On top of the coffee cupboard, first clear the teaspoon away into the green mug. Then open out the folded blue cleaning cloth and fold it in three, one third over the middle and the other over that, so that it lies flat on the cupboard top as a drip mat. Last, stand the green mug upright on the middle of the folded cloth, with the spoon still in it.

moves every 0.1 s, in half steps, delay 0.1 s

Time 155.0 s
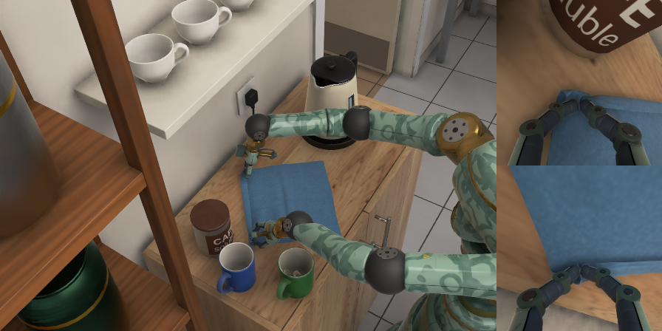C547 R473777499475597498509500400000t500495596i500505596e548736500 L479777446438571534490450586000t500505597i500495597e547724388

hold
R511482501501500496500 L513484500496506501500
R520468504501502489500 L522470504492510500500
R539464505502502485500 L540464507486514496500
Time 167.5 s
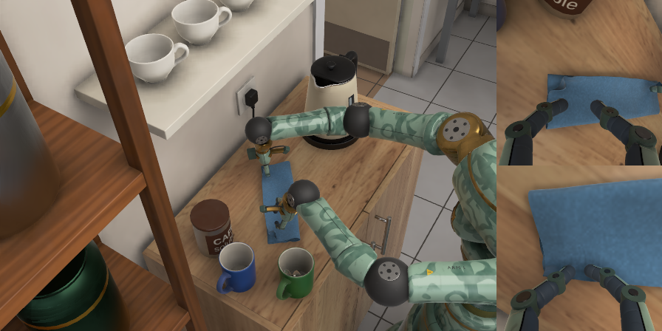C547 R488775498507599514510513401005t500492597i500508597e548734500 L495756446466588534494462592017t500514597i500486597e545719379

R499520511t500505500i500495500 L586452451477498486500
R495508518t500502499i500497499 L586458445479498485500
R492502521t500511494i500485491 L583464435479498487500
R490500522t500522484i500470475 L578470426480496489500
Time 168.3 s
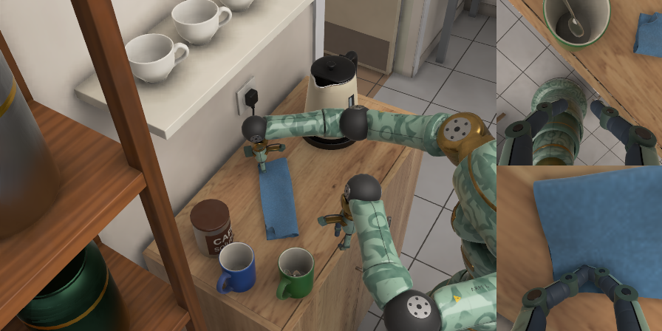C547 R485779506507599515509514401000t500503592i500505596e545734498 L530742413480598503484493598017t500514597i500486597e550704350

R501480504497506497500 L547490421490494495500
R503464489493512492500 L536492439491496497500
R510456465488532487500 L521496466
R518458442484552482500 L507498489
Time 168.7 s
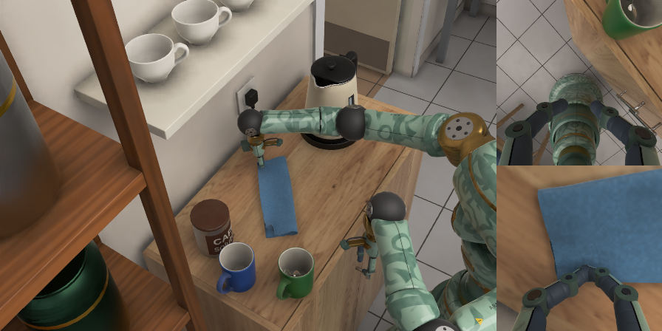C547 R485774505513599510502510401000t500503593i500505596e543732496 L537740401483598497480500598017t500514597i500486597e555703341

R524468426483564480500
R523478418483570480500t500521478i500464456
R523484418482572482500t500516485i500468469e502506501
R521490418483574484500t500510491i500475480e511502515
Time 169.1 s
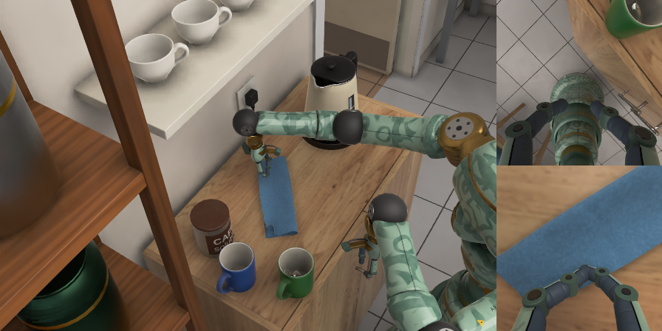C547 R489768489527596487456501410000t500503592i500505596e541732493 L537740400483598497481500598017t500514597i500486597e556703340

R520496421485576486500t500503497i500484491e517504522 L504498499
R517504420488576489500t500496501i500496499e521514521
R514510421489576493500e524524518
R511512426490576495500i500497499
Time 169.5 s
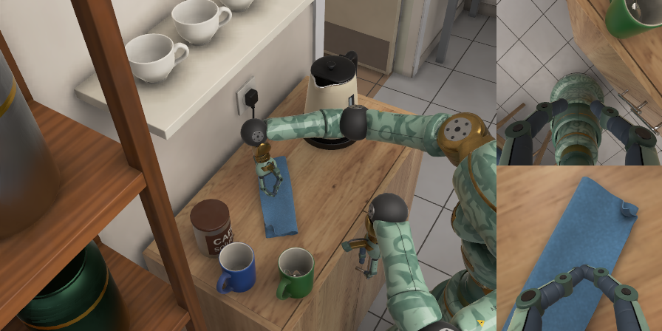C547 R492768471521591464415499448000t500498594i500505597e545733498 L537740400483598497481500598017t500514597i500486597e556703340

R508512437493566496500
R506510452495550497500t500501499
R505504474498528499500i500496498
R503500491
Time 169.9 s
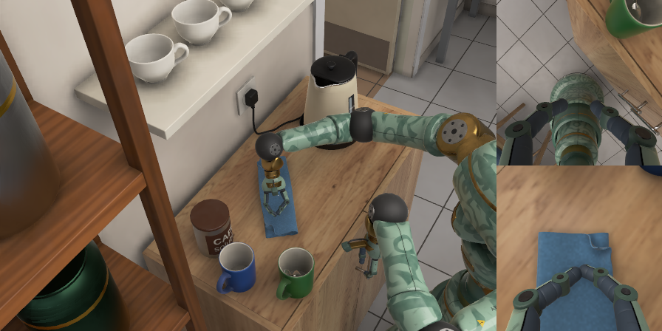C547 R494771458505588453401500490000t500497593i500504597e551739501 L537740400483598497481500598017t500514597i500486597e556703340

R501498498
hold
Rt500496502i500500502
hold
R502498499i500500501 L502500499
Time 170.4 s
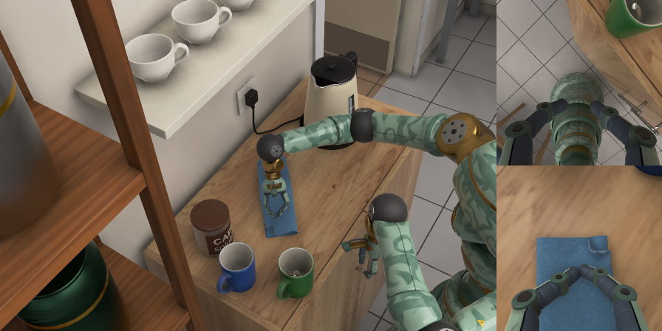C547 R493771458505588453400500490000t500494595i500505598e551739501 L537740400483598497481500598017t500514597i500486597e556703340

R500498500i500499500
Rt500501500i500499499
Rt500497500i500497498
Rt500510494i500478485
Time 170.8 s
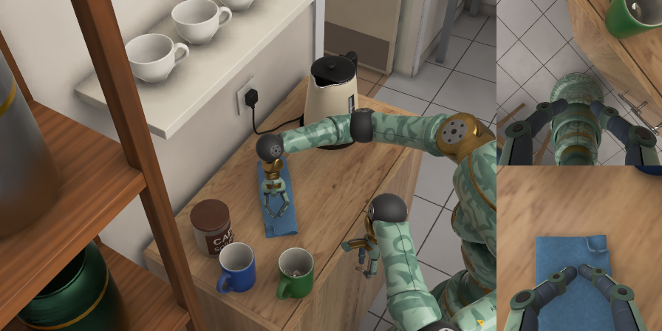C547 R493771458505588453400500490000t500493595i500504598e550739501 L537740401483598497481500598017t500514597i500486597e556703340

Rt500522483i500467465
R499504498t500525479i500468460
R494514493t500518487i500474474
R490522488t500507495i500481485
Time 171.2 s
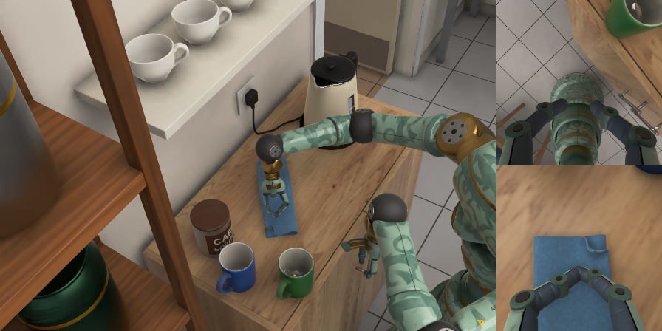C547 R493772458505588453400500490000t500497591i500499595e550739500 L537740401483598497481500598017t500514597i500486597e556703340

R486524481t500499500i500492495
R487520477t500494502i500498499
R491516476i500499499 L501498498
R494512479t500504498i500489493
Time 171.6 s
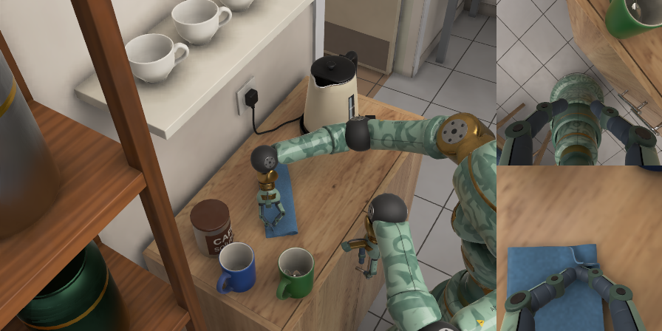C547 R489777454505588453400500490000t500492593i500500596e548741496 L537740401483598497481500598017t500514597i500486597e556703340

R496508480t500519489i500473475
R497506484t500527477i500468454
R500502487t500526478i500468453
R505488494t500523481
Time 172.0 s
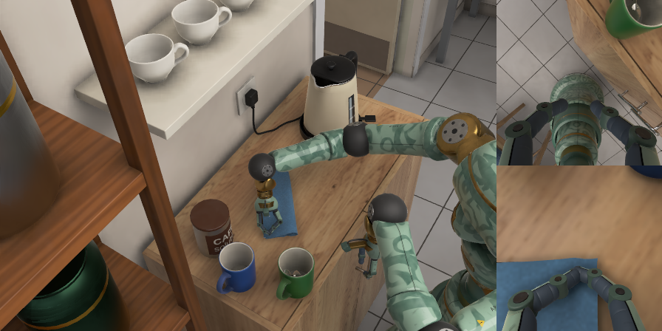C547 R488779450505588453400500490000t500497591i500499595e546743492 L537740400483598497481500598017t500514597i500486597e556703340

R511466501496500499500i500467453
R515450502494500500500t500523481
R518444499492500500500
R521442494489500499500t500523481i500466452
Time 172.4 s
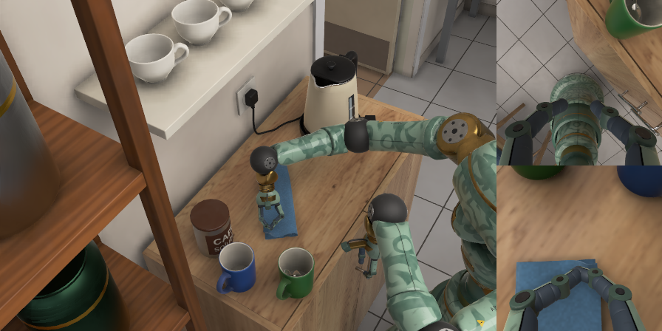C547 R490770450505586449400500490000t500498591i500499595e547741496 L537740400483598497481500598017t500514597i500486597e556703340

R526444488489500499500t500523481
R522456489491500498500t500521483i500468458
R513478494496500499500t500515489i500471470
Rt500508494i500478481
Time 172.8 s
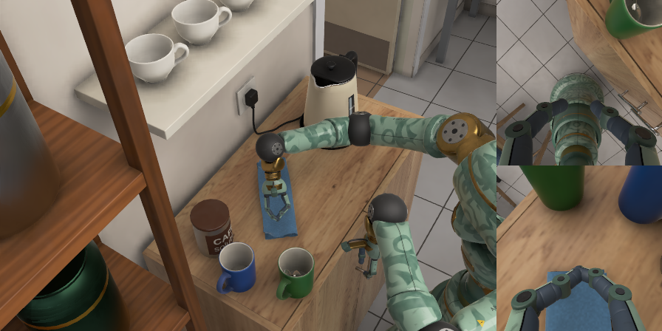C547 R494761449506583444400500490000t500498591i500500596e548739498 L537740400483598497481500598017t500514597i500486597e556703340

R501498498t500501499i500487492
Rt500494502i500498500
R505496494t500492502i500502501
R507490488498500501500t500484503i500515503
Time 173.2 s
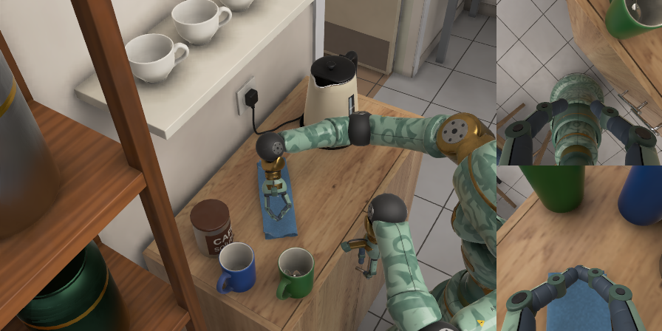C547 R494761448506583444400500490000t500492593i500501597e548739498 L537740400483598497481500598017t500514597i500486597e556703340

R508486479496500499500t500476502i500530503
R510482472496500499500t500478501i500531501
R513478467496500499500
R513478467494500500500t500495500i500510498
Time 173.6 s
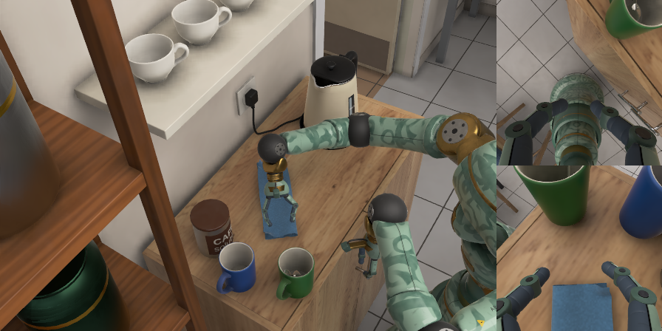C547 R496758443506581442400500490052t500467595i500530599e547739497 L537740400483598497481500598017t500514597i500486597e556703340

R512480469494500500500i500503498
R510484476
R507488483498500501500t500501501
hold
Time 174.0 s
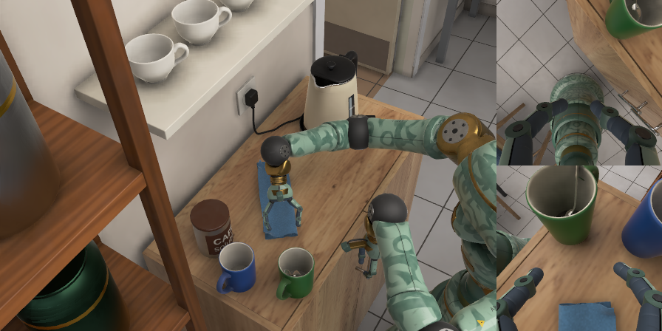C547 R497755438506579439400500490056t500466595i500533598e547740496 L537740400483598497481500598017t500514597i500486597e556703340

hold
Rt500501500
Rt500501500i500499499
R502502514504504499500t500489500i500513499
R501506539510508497500t500484501i500517500
R502510568515514495500
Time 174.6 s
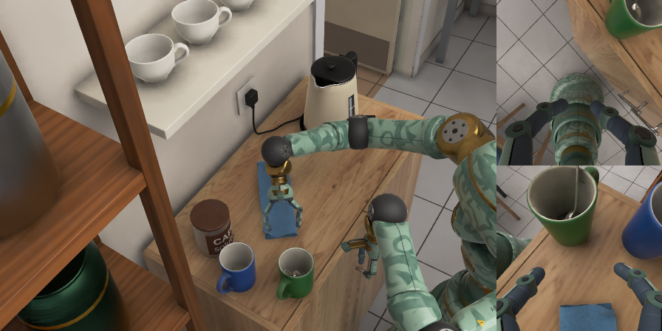C547 R497755440505580440400501492067t500461597i500539597e548739497 L537740400483598497481500598017t500514597i500486597e556703340

R502516591520520492500t500493499
R502518602524522491500
R501520606526522490500e523472535
R500520604526522490500
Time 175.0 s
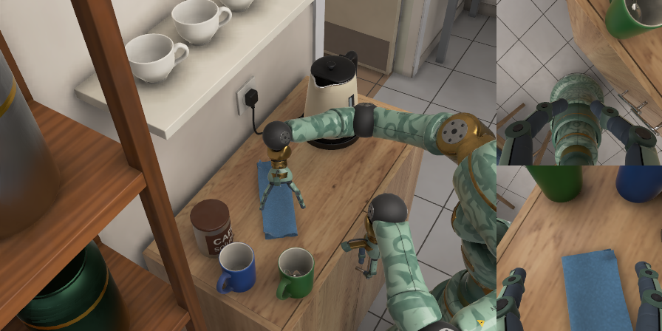C547 R497758457503587451400506505083t500451596i500550597e552736504 L537740401483598497481500598017t500514597i500486597e556703340

R500520604527522492500
R501522600526520490500
R501524592528516489500
R498528582531514486500
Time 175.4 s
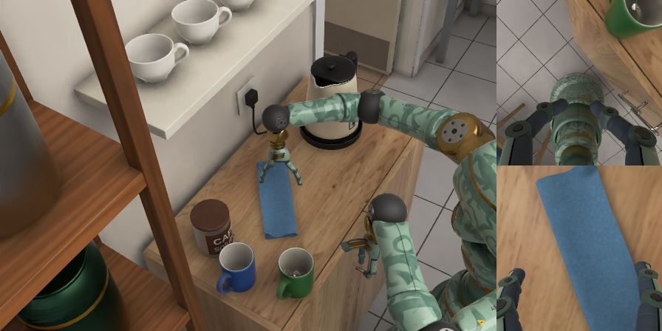C547 R496764483504596471404511525083t500451596i500550597e556731510 L537740401483598497481500598017t500514597i500486597e556703340

R497534574533510484500
R497536559529506487500
R494532543519504492500
R493524531509502495500
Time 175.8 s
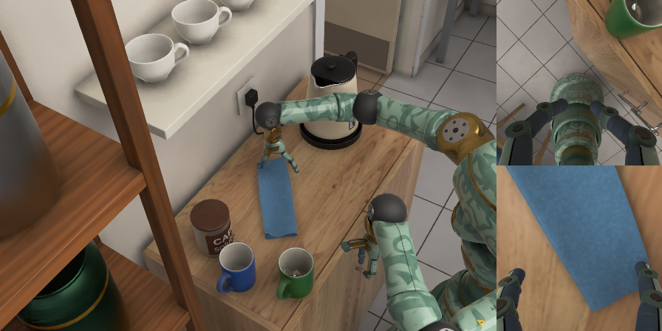C547 R495771498511599491407514534083t500451596i500550597e554731508 L537740400483598497481500598017t500514597i500486597e556703340

R494520523
R494516516
R496510514
R497506511
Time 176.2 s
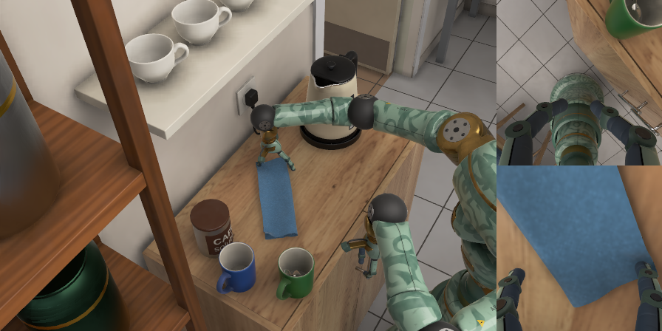C547 R493777504513599495407515535083t500451596i500550597e551732505 L537740400483598497481500598017t500514597i500486597e556703340

R498502507
R501500504
hold
Ri500499499
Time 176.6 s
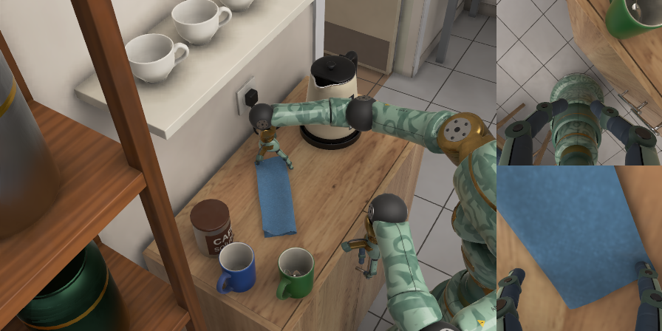C547 R492777506513599495407514535083t500451596i500550597e550732504 L537740400483598497481500598017t500514597i500486597e556703340

hold
hold
R506480492497500503500
R509460481490500507500i500499501
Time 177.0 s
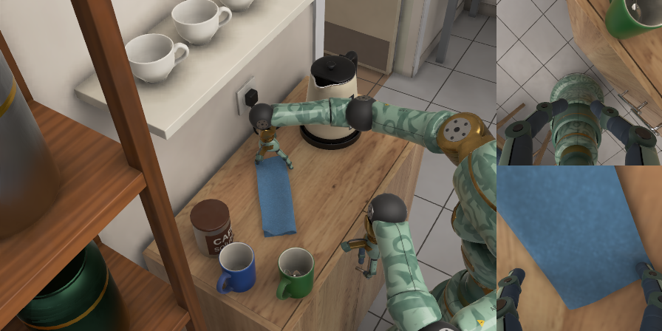C547 R492777506513599494407514535083t500451596i500549596e551731505 L537740401483598497481500598017t500514597i500486597e556703340

R511446455481500512500i500500501
R513440427474498516500
R516442407470496517500
R514446395470494519500
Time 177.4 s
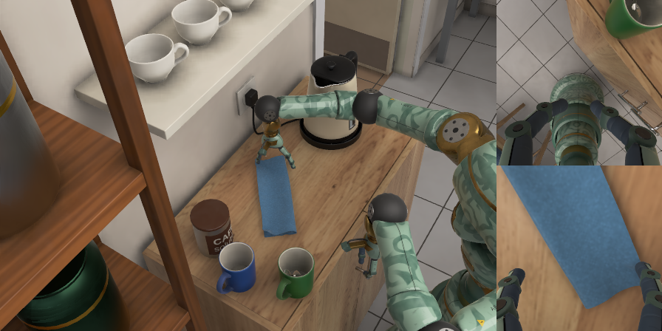C547 R494766494503598479406510532083t500451596i500549597e556730510 L537740400483598497481500598017t500514597i500486597e556703340

R513450392470494519500e508502506
R513454392470494517500e502502501
R515460391473494514500
R516466393477494513500
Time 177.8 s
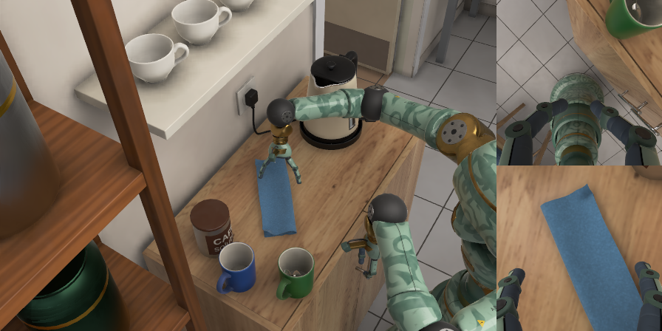C547 R497755470492590458404504526083t500451596i500549597e557731511 L537740400483598497481500598017t500514597i500486597e556703340

R516474395482494510500
R515480397485496507500
R515484399489496505500
R516488401491496505500
